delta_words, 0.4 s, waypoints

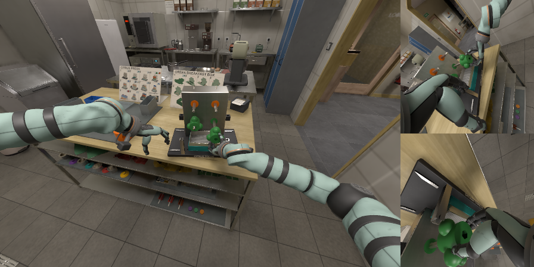R 71 413 467, -8 -3 100, -50 87 -1, 44, tips 14 11 105, 18 67 105, 4 68 105. L -160 349 352, -1 100 5, -74 3 -67, 68, tips 13 1 104, 18 -80 105, 4 -80 105. Base. Camera 548, 0 63 78, 100 0 0

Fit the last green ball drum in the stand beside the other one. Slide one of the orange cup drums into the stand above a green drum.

R up 1 near 1 close 15t503534490i499473493m500492498 L left 4 up 2 near 5 tipnear 3 ccw 1 tipright 1 open 1t500501500i500500500m500500500 B500500500
